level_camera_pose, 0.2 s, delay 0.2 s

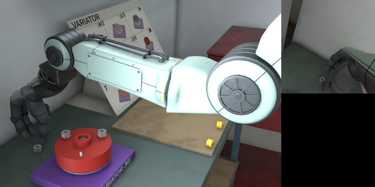R -252 427 666, 0 100 0, -81 0 58, 28, tips 19 33 149, 31 79 150, 8 80 150, -13 48 79. Camera 1278, 0 43 90, 100 0 0
R437607416500600500419500558028t500500500i500500500m500500500r500500500

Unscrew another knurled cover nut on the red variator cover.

R438595416500600500438500578028
